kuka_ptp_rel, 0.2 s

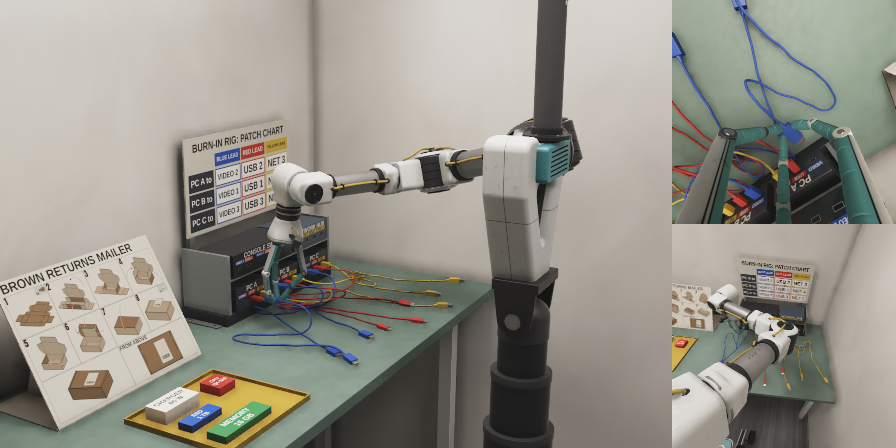R joints 72 29 -82 94 67 -86 42, 643 -77 85, 14 2 -99, 91 39 13, 13, tips 0 -9 200, 17 9 202, -10 4 201. Torso joints 417. Base. Camera -510 1583 781, 50 -83 -25, -86 -51 0

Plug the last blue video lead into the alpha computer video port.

PTP_REL {A1 -0.07, A2 -3.08, A3 -0.28, A4 -7.78, A5 -0.41, A6 1.91, A7 0.62}
GRIP(0.2)
